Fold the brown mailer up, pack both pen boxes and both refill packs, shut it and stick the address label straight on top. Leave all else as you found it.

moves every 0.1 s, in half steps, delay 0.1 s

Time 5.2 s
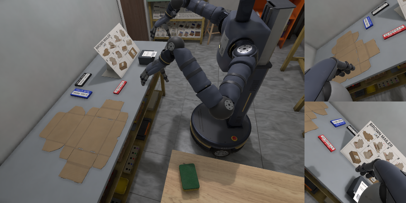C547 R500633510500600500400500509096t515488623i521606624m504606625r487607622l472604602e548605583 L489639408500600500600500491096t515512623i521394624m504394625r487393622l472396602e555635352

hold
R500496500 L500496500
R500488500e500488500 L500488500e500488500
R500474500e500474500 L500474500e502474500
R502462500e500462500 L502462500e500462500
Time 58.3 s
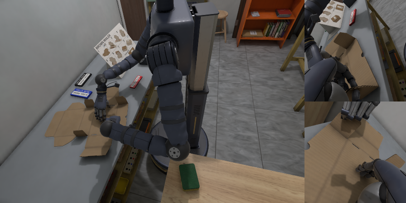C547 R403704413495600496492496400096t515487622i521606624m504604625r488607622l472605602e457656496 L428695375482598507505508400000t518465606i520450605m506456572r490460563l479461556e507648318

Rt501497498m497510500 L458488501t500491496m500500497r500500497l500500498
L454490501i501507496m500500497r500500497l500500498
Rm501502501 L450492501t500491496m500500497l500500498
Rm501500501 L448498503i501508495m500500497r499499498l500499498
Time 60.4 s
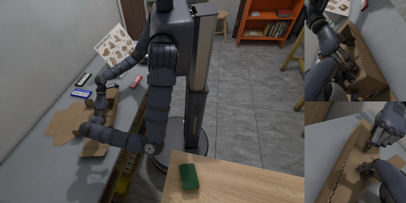C547 R402705412495600496491496400096t515483620i521606624m503611624r488607622l472605602e457656495 L403698377482598508505509401000t516464606i520450607m506455563r490457556l478458551e484653326

Rt498502501i500498500m504480504
Ri500497501m504479504
Ri500494502m504478504
Ri500497502 L496504502
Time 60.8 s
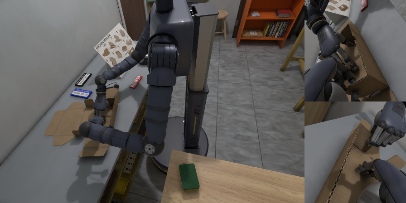C547 R402705411495600496491496401096t515482620i521604624m503611624r488607622l472605602e457656495 L403698377482598508505509401000t516464606i520450607m506455563r490457556l478458551e484653326

Ri500499501m504477503 Lt502496498i500504497
Ri500502500m504477503 Lt499500500i500501500
Ri500503499m504476503 Lt500501500i500499500
Rt498502501m504476503 Lt500503500i500497501
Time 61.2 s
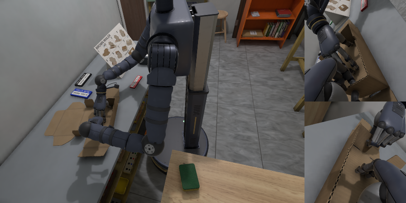C547 R402705411495600496491495401096t515482620i521603625m504610625r488607622l472605602e457656495 L403698377482598508505509401000t516465606i520450607m506455563r490457556l478458551e484653326

Ri500503499m504475503 Lt500505501i500496500
Rm503475502 Lt500508501i499488500m500501503r500501502l500501501
Rm503474502 Lt500511501i498483500m500501504r500502506l501503503
Rt497503501m503474502 Lt501507500m500502510r500501504l501502505
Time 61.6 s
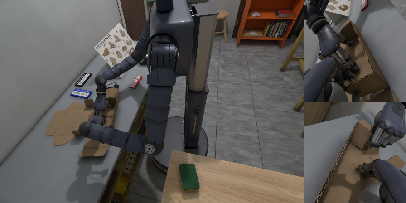C547 R402705411495600496491495401096t515482620i521606624m504609625r488607622l472605602e457656495 L403698378482598508505509401005t516470607i520445607m506455562r490457557l478459551e484653326

Rm503474502 Lt501502499m500501508r500503504
Li499498500m500500512r500501504l500500502
L500506498m500499511r500502503l500500502
Rm502475502 L500504496r500500502
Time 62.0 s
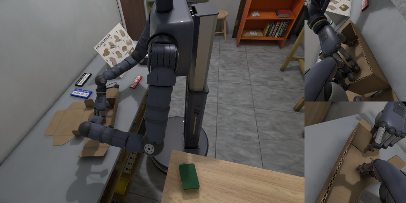C547 R402705411495600496491495401096t514482620i521606624m505607625r488607622l472605602e457656495 L403697378482598508505509401017t517476606i517431608m506456573r490460563l479461556e484653326

L490490492500500496500m500499506r500500502l500500502
L470466489500500490500m500499504
L446448489500500488500m500499501l500500502
Rm502477503 L430448491500502488500m500501495
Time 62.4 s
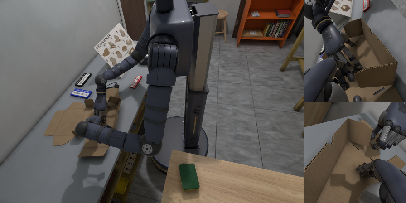C547 R402705411495600495491495401096t513482619i521606624m505605625r488607622l472605602e457656495 L399692376486599508506509401017t517476606i517431608m506455581r490460566l478461558e476650326

Rt499502501 L416462494m500501494l501500501
Rm501478503 L404478496500500496500
L398490496
Rt500502500 L396496494500500500500
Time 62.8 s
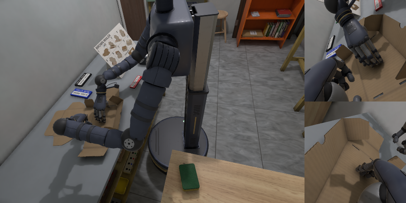C547 R402705411495600495491495401096t513482620i521606624m505605626r488607622l472605602e457656495 L381685374491599508506509401017t517476606i517431608m506456575r490460566l479461559e456644333

Rm501479502 L416512496
Rt500502501 L452538499
Rt500501501m500480502 L480558500
Rt500501501 L492562498
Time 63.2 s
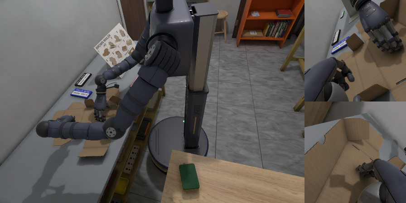C547 R402705411495600495492494401096t514483619i521606624m505605625r488607622l472605602e457656495 L367688374492599509505509401017t517476606i517431608m506456575r490460566l479461559e446640340

Rt501502501 L496548500
Rm501481503 L498524500
hold
hold
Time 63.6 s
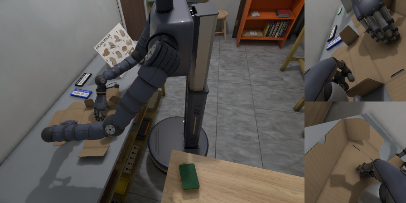C547 R402705411495600495492495400096t514483620i521606624m504605626r488607622l472605602e457656495 L366697374491599508505509401017t517476606i517431608m506456575r490460566l479461559e445641343

Rt502501501m501481502
Rm501482502
L496504500
L496506500
R506532514512500494500
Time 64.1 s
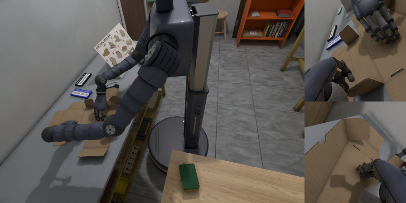C547 R402705411495600495492495400096t514482620i521606624m504605626r488607622l472605602e457656495 L366697374491599508506509401017t517476606i517431608m506456575r490460566l479461559e445641343

Rm500483502
L496502500
hold
Rm501484502 L494502502500502500500t501495500i501505500
L488502504500506500500
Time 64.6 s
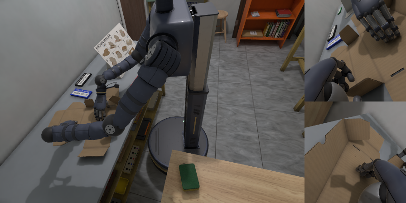C547 R402705411495600495492495400096t514482620i521606624m504605625r488607622l472605602e457656495 L366697374491599508505509401016t517475606i517432608m506456575r490460566l479461559e444640344

L486502506i501505500
Rt503502500m501485502 Lt500498500i500505500
Li500505500
Lt500498500i500505500
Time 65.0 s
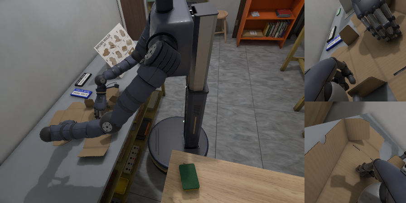C547 R402705411496600495492495400096t514483619i521606624m504605625r488607622l472605602e457656495 L364697375491599509503509400008t517470606i518439608m506456575r490460566l479461559e442639345

Rt502501501m501485503 Lt500497500i500505500
Rt502501501 Lt500496500i500505500
Lt500496500i501505500
Rm501485503 Lt500496500i501505500
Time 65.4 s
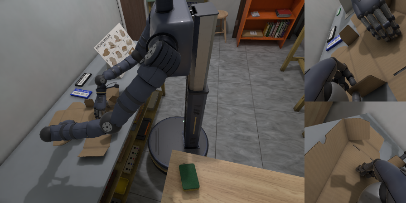C547 R402705411496600495492495400096t515483620i521606624m504606625r488607622l472605602e457656495 L364697375491599509503509400001t517467606i519444608m506456575r490460566l479461559e442639345

Lt500497500i501505500
Lt500499500
Rm501486503 Lt500500499i500501499m500500499
Lt500497497i500503497m500500497r500500497l500500498
L502498500500500502500t501495497i501504497
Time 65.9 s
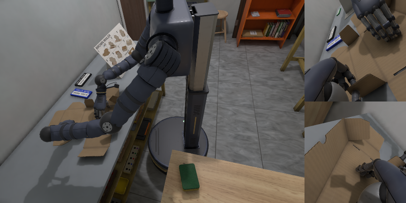C547 R402705412496600495492495400096t515483620i521606624m504606625r488607622l472605602e457656495 L364697375491599509503509400000t517465606i519449608m506456574r490460566l479461559e442639345

L512490502500500506500m500500497r500500497l501500497
L524484500500500510500t501494498i501505497m500500497r500500497
L532482501500500512500m500500497r500500497l501499498
L538486503500498512500t501493497i501506497m500500497r500500497l500500498
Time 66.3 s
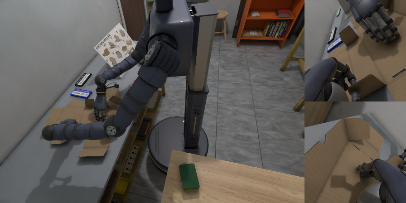C547 R402705412496600495492495400096t515483620i521606624m504606625r488607622l472605602e457656495 L368694375485599508502509400000t517464606i520449607m506456570r490460562l479461556e450644340

L542488505500498514500t501492496i501507496m500500497r500500497l500500498
L546494505500500516500t502492496m500500497l500500498
L550500505500500516500t503491496i499508495m500500497r500499497l500499498
L552508505502498514500i498509494m500500497l500499498
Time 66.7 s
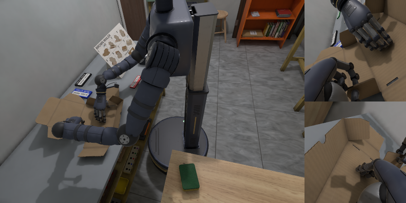C547 R402705412496600495492495400096t515483620i521606624m505606625r488607622l472605602e457656495 L375692376475596507502508400000t516464606i523450608m506456567r490460559l479460554e460648334

Rm500486503 L552514507502500514500m500500497
L550522507500500516500
L544528509500500516500m500499499r499499499l500499499
L534532507500500512500
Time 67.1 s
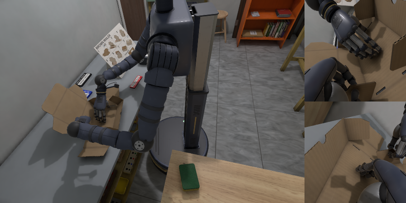C547 R402705412496600495492495400096t515483620i521606624m504606625r488607622l472605602e457656495 L385693377463593507502509400000t516463606i519449609m506456563r490459557l479459552e475653329

Rm500487502 L520534502
L510530502500500500500r500498499
L502522502
Rm501487503
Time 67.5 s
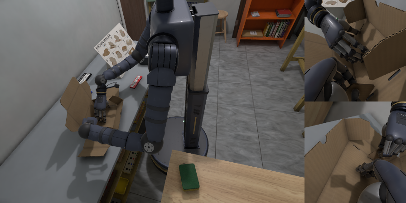C547 R402705412495600495492495400096t514484620i521606624m503606625r488607622l472605602e457656495 L390698377457590507503509400000t517463606i519449608m506455563r490458556l478458551e483654329

hold
hold
R504484510512508498500t501510504i500495502m501491501r500495500l500497502
R506438508512514502500m501494500
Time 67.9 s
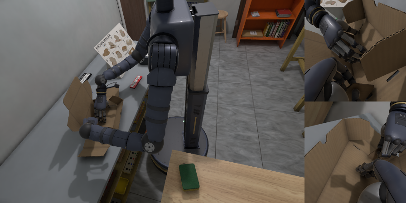C547 R402705412495600495492495400096t514484620i521606624m503606625r488607622l472605602e457656495 L390698378457590507503509400000t518464606i519449608m506455563r490457556l478458551e483655329

R502400500508516510500t500508502m500498499
R506394504508512516500t499506500i500495500m500497499r500496500l500497502
R516418520507500530500t499507501r500496500l500496502
R521448540511488546500t500507500i500497499m500495500r500496500
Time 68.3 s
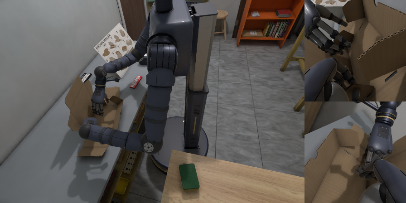C547 R404685414485599502483500402086t515496624i521598626m504597625r488600622l472600604e456654502 L390699378457590507502509400000t518464606i519450608m506455563r490457556l478458551e483655329

R525470550513482552500t500505500i500496500m500495500r500496500
R525482552513480552500t500504500i500495500m500495500r500496500l501499501
R521494550513478552500t500505500i500494500m500495500r500496500
R517508546511480552500t500505500i500495500m500495500r500496500l501497501
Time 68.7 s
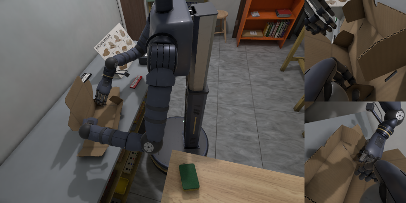C547 R407678423452588506493503400075t515502624i521594625m504592625r488595622l472598606e462654513 L390699378457590507502509400000t518464606i519450608m506455563r490457556l478458551e483655329

R505538534507486542500t500504500i500495500m500495500r500496500l500495502
R496566520503492530500t500504500i500495500m500495500r500496500l500495502
R490578510502496522500t500504500i500495500m500495500r500496500l499494501
R490574504502496518500t500504500i500495500m500495500r500495500l499496500
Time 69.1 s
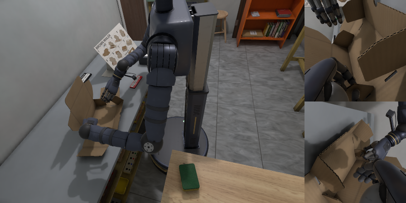C547 R407687431425566504502509400062t515508624i521587625m504585625r488590622l473590609e476655524 L390699378457590507502509400000t518464606i519450608m506455563r490457556l478458551e483655329

R494546502500498510500t500504500i500495500m500495500r500495500l500497500
R498518500t500504500i500495500m500495500r500495500l499501499
R500514500t500504500i500495500m500495500r499495500l499503498
R498526500t500504500i500495500m500495500r499495500
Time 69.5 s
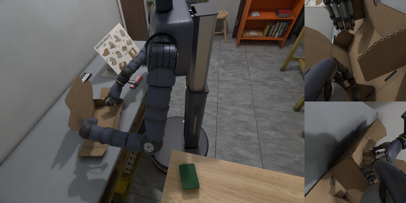C547 R406694431421561503503509400053t515513624i521581625m504579625r488584622l473582611e479657523 L390699378457590507502509400000t518464606i519450608m506455563r490457556l478458551e483655329

R492526500500500500500t500504500i500495500m500495500r500495500l499507498
R484520500500500502500t500504500i500495500m500495500r500495500l499508498
R472512499t500504500i500495500m500495500r500495500
R462506497500500502500t500504500i500495500m500495500r500495500
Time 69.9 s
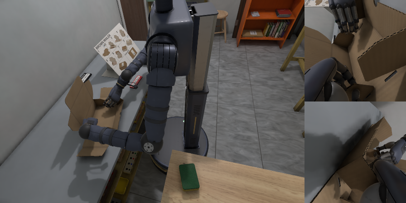C547 R404700431421561503503509400040t515518624i521574625m504572625r487577622l473588610e478657522 L390699378457590507502509400000t518464606i519450608m506455563r490457556l478458551e483655329

R460504497500500504500t500499500i500495500m500495500r500495500
R460510497500500504500i500495500m500495500r500494500
R462516497i500495500m500495500r500495500
R466520497502498504500i500495500m500495500r500494500
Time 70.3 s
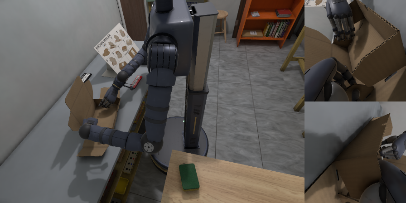C547 R396699430420560503502509400034t515518624i521568625m504567625r487572622l472590609e474657520 L390699378457590507502509400000t518464606i519450608m506455563r490457556l478458551e483655329

R472524497502498506500i500495500m500495500r500494500
R478526500i500495500m500495500r500494500
R488522502500500506500i500495500m500495500r500494500
Ri500495500m500495500r500494500 Lt501491497i502509493
